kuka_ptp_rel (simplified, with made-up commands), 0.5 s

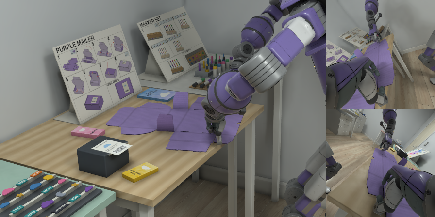R joints 90 71 -109 119 89 -20 -42, 338 -163 789, 3 9 -100, 26 96 10, 21, tips 17 22 107, 17 72 107, 6 43 74, -10 40 66. L joints 87 72 -104 118 96 -22 -49, 340 173 789, 3 -10 -99, -25 96 -10, 21, tips 17 -22 107, 17 -72 107, 6 -44 74, -10 -40 66. Torso joints 436. Base. Camera 42 1823 1548, 26 -90 -36, -96 -26 -5

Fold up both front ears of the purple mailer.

R: PTP_REL {A1 -1.40, A2 -1.94, A3 -0.26, A4 -1.22, A5 -2.80, A6 1.70, A7 2.58}
L: PTP_REL {A1 -0.15, A2 -2.23, A3 -1.60, A4 -1.06, A5 -2.80, A6 1.87, A7 2.67}
